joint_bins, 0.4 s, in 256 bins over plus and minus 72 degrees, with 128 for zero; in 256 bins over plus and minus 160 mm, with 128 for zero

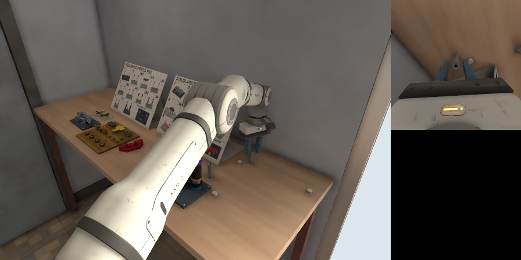R joints -9 66 44 0 70 -54, 792 115 57, 0 0 -100, -89 45 0, 34. Torso joints 519. Base. Camera 46 -217 571, 68 56 -47, 63 -78 -1

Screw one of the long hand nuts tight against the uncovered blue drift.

128 129 128 128 127 128 1 128 128 128 128
